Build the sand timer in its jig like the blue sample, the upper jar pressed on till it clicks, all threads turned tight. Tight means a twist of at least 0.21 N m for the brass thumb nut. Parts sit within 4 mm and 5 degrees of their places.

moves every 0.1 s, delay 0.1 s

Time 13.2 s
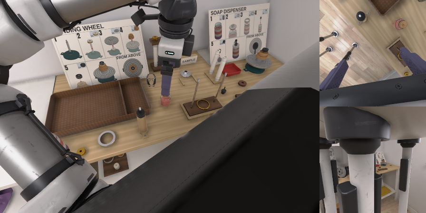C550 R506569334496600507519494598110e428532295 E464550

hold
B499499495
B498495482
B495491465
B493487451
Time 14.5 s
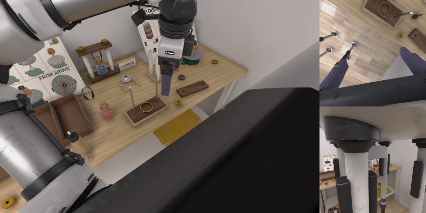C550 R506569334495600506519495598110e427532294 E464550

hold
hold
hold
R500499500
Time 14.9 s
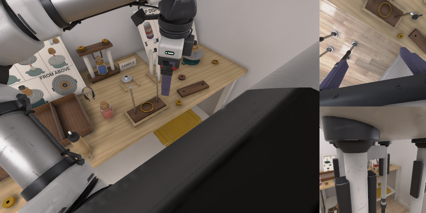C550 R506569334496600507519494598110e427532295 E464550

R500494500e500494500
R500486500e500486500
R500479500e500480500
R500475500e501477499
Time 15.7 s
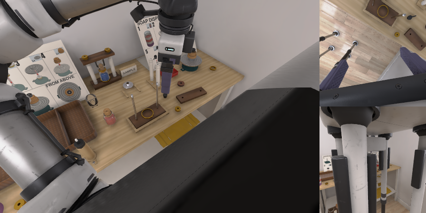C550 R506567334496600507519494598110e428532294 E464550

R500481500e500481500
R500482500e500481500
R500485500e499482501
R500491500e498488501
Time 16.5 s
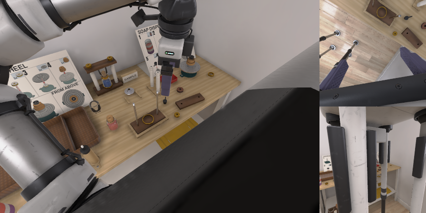C550 R506569334496600507519494598110e428532295 E464550

R498500500500500500470
R487500503500503502500
R474500506500507504500
R458499510501510506500
R446499513501513508500
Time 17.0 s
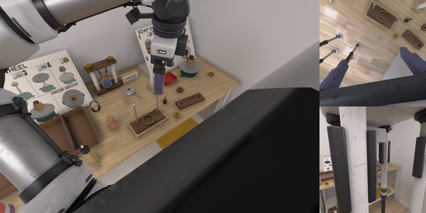C550 R500569336493600507524495597109e425534293 E464550

R439500515502515509500e477520482
R437500516502515509500e478513474
R436500516503515509500e481504466
R437502515504516509500e482506465
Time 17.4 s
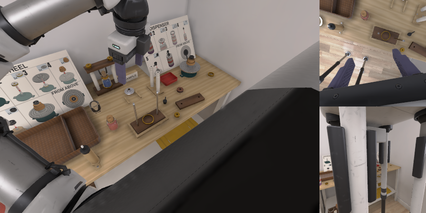C550 R475569342483598512545497589080e415540284 E464550

R440511515505517509500e484506463
R444523516505517509500e484512465
R457538512506516509500e482526472
R472551509506514507500
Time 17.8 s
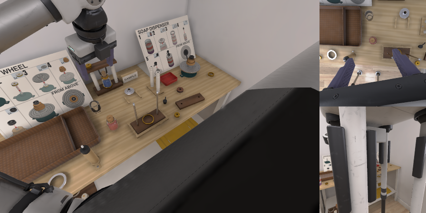C550 R448574349475594523565499576080e408544268 E464550

R487559506506513506500
R497562503505511505500
R501563501505510503500
R501562501505509503500
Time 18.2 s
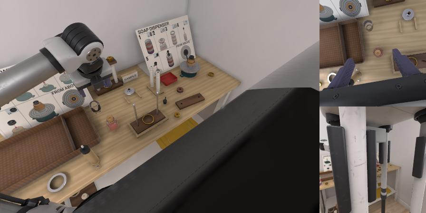C550 R440598352472589535579501562080e401559261 E464550

R502559501505509503500
R502554501504508502500
R502541501503506501500
R501527500502505501500
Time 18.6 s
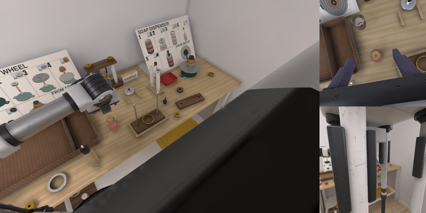C550 R441624352473586544586501551080e399573256 E464550

R500513499
R500504499
hold
hold
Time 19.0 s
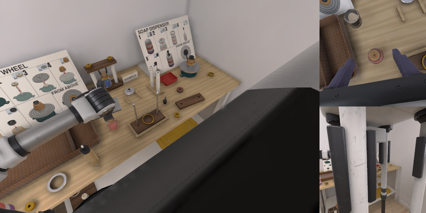C550 R441632352474585547588501547080e399578255 E464550

hold
hold
R499500500
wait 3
R499512504501500500500
R497525507
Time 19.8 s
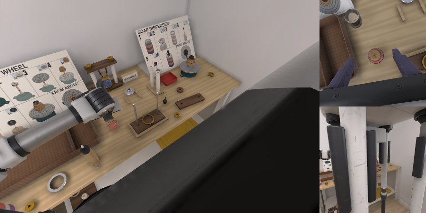C550 R440632352474585547588501547080e399578255 E464550

R497535508
R497539508
R499536505
R499531502
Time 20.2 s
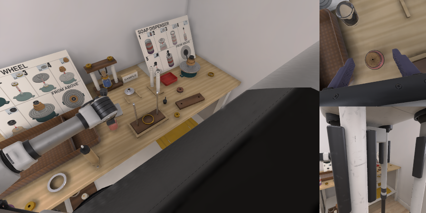C550 R439645356475584548588500547080e399586257 E464550

R500526501
R501522500
R500513500
hold
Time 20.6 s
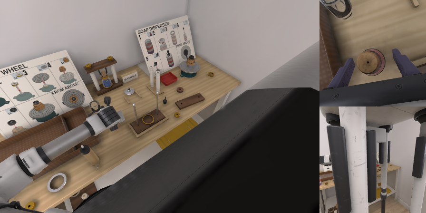C550 R439657356474584548588500547080e400593258 E464550

hold
hold
R500500500500501499460
R500500500500501499460
R500500500500500500460
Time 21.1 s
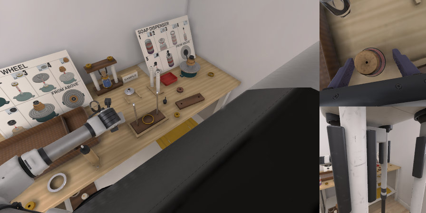C550 R439659356475584548588500547080e400594257 E464550

hold
R500500500500500500460
R500500500500500500460
R500500500500500500490
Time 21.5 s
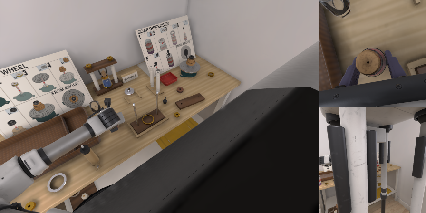C550 R439659356475584548589499546049e400594257 E464550

R500500500500500500490
R500494500500500500490
R500483500
R499468500500499500500
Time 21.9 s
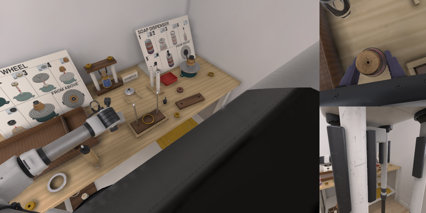C550 R439657356475584548589500547049e400593257 E464550

R499455500
R499446500500498500500
R499442500
R502441500500499500500
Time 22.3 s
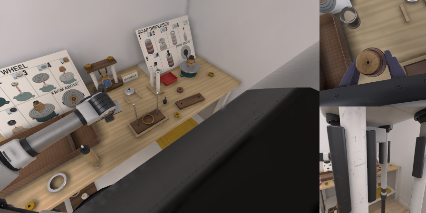C550 R439636356474584547587499548049e399584257 E464550

R507442499500498500500e501465505
R518447499500498500500
R531455498500498500500
R543468496499497500500
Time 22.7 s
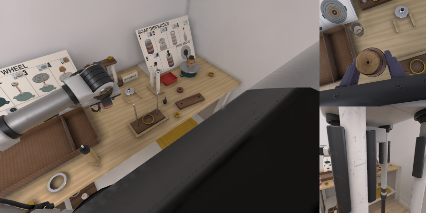C550 R444612356473584547586499551049e400570259 E464550

R553482495499497501500
R557494495500497501500
R558501494500498500500
R556510494500498500500
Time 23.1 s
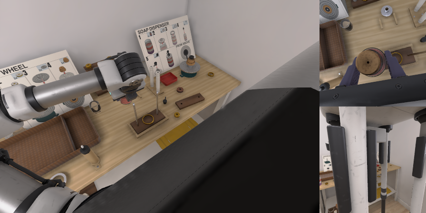C550 R468605353471584545584500554049e406560278 E464550

R552522494500497500500
R541536496
R527548497500498499500
R515553498500498499500
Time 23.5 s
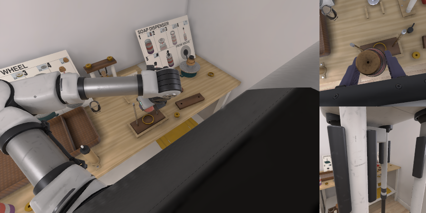C550 R488618351469584544582500557049e418559300 E464550

R506551499
R502543499500499500500
R501531499
R500517499
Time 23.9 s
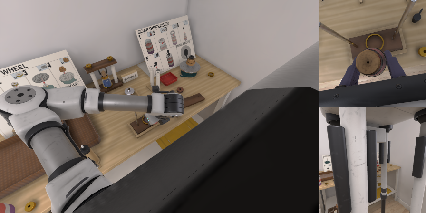C550 R491638351469584544581499559049e422570307 E464550

R500506499
hold
hold
R495503508499500500500
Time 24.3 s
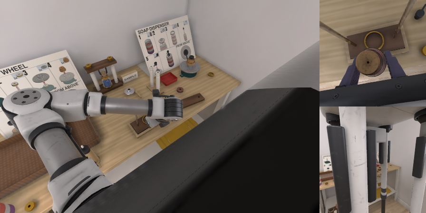C550 R490641351469584544581499559049e422573308 E464550

R490507516
R487510522500499500500
R486511525
R487514522500499500500
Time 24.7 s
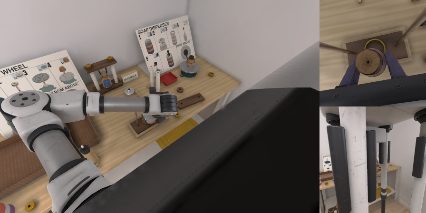C550 R486645358468585543580500560049e421574307 E464550

R490517516
R494516509
R499513503
R500511500
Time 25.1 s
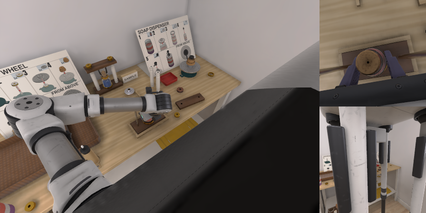C550 R482652365468585542580500561049e421577307 E464550

R501508499
R500505499
hold
hold
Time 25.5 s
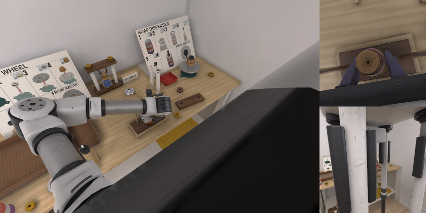C550 R482654365468584543580499561049e421579307 E464550

R500503500499500500514
hold
hold
hold
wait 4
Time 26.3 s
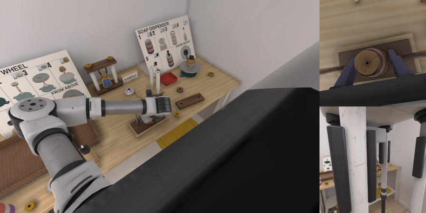C550 R482655365468585542580500561063e421579307 E464550

hold
hold
R502495498
R504487495
R506479492
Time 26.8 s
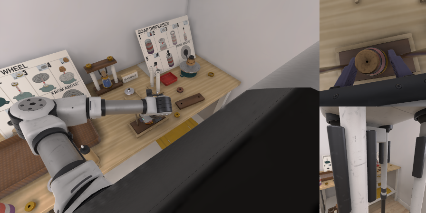C550 R483653364468585542580500560063e421579307 E464550

R507474491
R507470492
R504466494
R502460497
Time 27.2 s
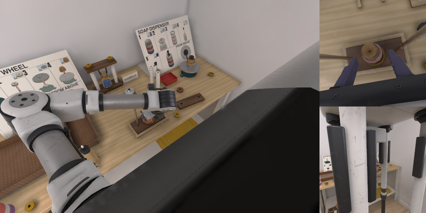C550 R486641360468585543580500560063e421574307 E464550

R501453500e500472495
R500450501
R500453501
R499462501
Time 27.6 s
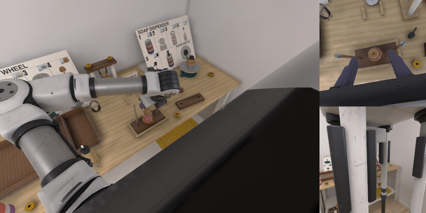C550 R486621360468585543580500560063e421563304 E464550

R499473501
R500485501
R500494501
hold
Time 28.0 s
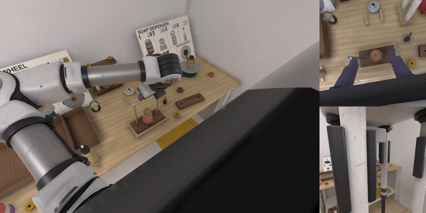C550 R486610360468585542580500560063e421557303 E464550

hold
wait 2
B499496500
B497491500
B496486500
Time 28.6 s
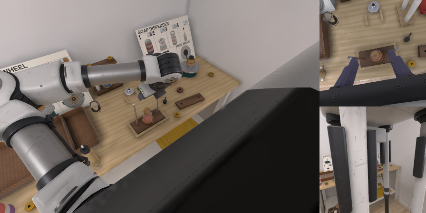C550 R486610360468585542580500560063e421557303 E464550

B495482500
B494478501
B492474501
B491471500
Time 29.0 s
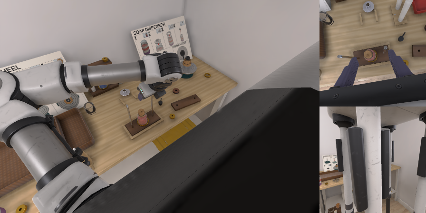C550 R486610360468585542580500560063e421557303 E464550

B490468500
B490465500
B489462500
B488460500
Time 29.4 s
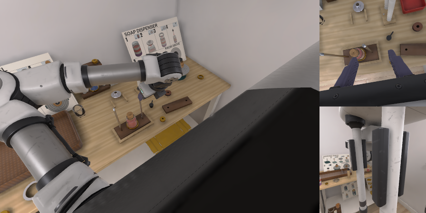C550 R486610360468585542580500560063e421557303 E464550

B488458501
B488457501
B487457500
B487457500
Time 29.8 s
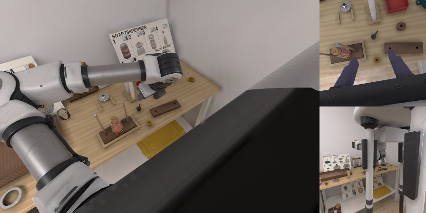C550 R486610360468585542580500560063e421557303 E464550

B487458500
B488458500
B488460500
B489462501
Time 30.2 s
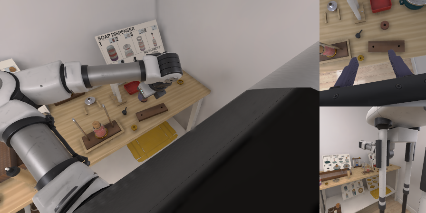C550 R486610360468585542580500560063e421557303 E464550

B490464501
B490466500
B491470500
B492473500
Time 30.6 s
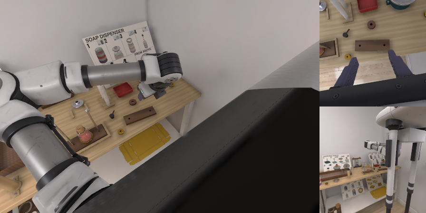C550 R486610360468585542580500560063e421557302 E464550

B493477500
B495481500
B496486500
B497490500
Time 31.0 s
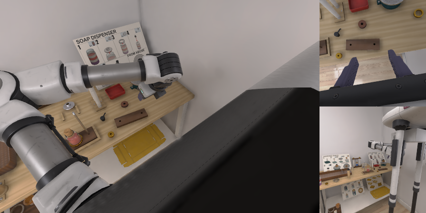C550 R486610360468585542580500560063e421557303 E464550

B498495500
hold
hold
R502498513500502500507
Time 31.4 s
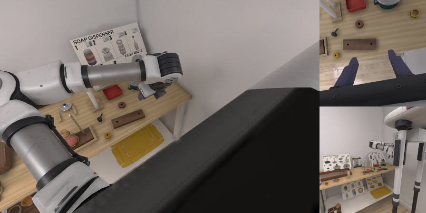C550 R486610360468585542580500560063e421557303 E464550

R506497528500505500500
R510498542500508500500
R512499552501509500500
R513500557501510500500
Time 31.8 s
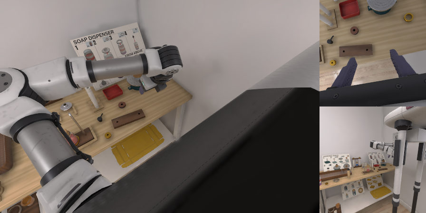C550 R489609371471585544584500555070e424557306 E464550

R514500559501510500500
R514501559501510500500
R513501559501511500500
R513505558502511500500
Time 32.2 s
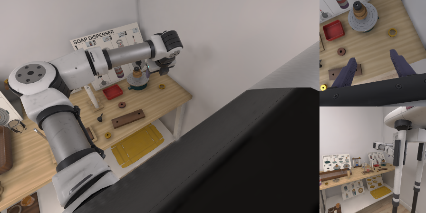C550 R495609396477585548591500542070e434560316 E464550

R513512556502511500500
R512525549501511500500
R510538540501511500500
R507549526502510500500
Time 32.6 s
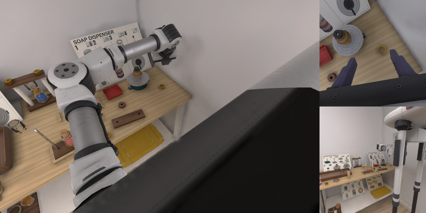C550 R500615420485584552596500527070e445566325 E464550

R504556513502508500500
R502555504501507500500
R502550500501506500500
R501538499501504500500
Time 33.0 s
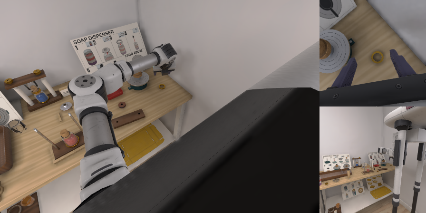C550 R502637428492583554599500514070e448579328 E464550

R500526499
R500513500500501499500
hold
hold
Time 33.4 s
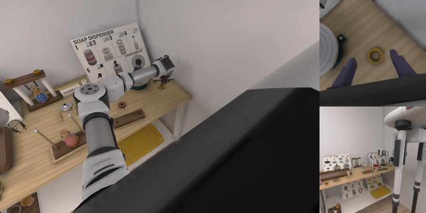C550 R502649428494583555599500510070e448586327 E464550

hold
hold
hold
R501500500
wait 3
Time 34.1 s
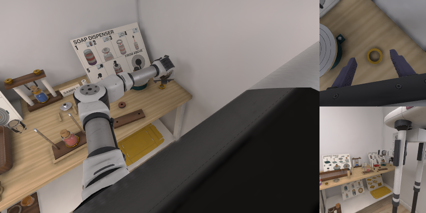C550 R503649428495583555599500510070e448586327 E464550

R500508504
R499516508500500501500
R499521508
R500522505
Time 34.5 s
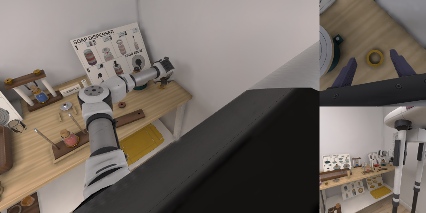C550 R502654430494583555599501510070e450588328 E464550

R500520502
R500515501
R501509500
hold
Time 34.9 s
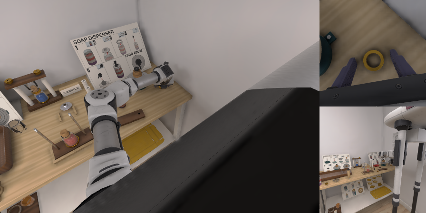C550 R502661431494583555599500510070e453592329 E464550

R500502500
R500502500500500500500
R500502500500500500460
R500502500500500500460
R500502500500500500460
hold
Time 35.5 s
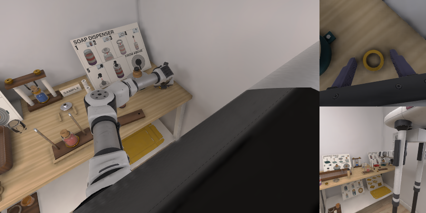C550 R502661431494583556599500510070e452593329 E464550

hold
R500502500500500500460
R498502500500500500460
R499502500499500500490
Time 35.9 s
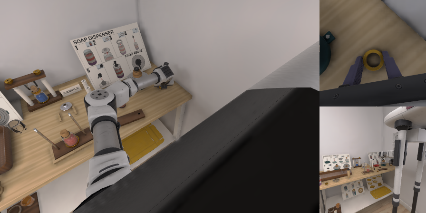C550 R503661431494583556599500510041e452593329 E464550

R499500501499500500490
R499490501500500500490
R499475501500499500500
R499458500500498500500
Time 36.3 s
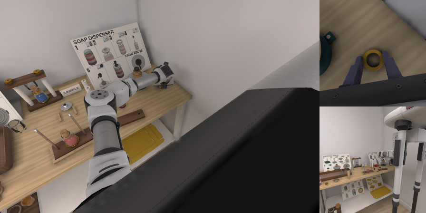C550 R502660431494583556599500510040e452592328 E464550

R500446500500497500500
R499440500500497500500
R498439500500497500500
R494440495500496500500
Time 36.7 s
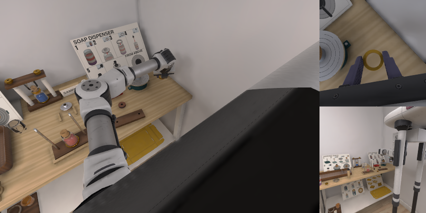C550 R502638431492583556599500514040e450581329 E464550

R488443487500496500500
R477453476499495500500
R467466466499494500500
R461481459500494500500
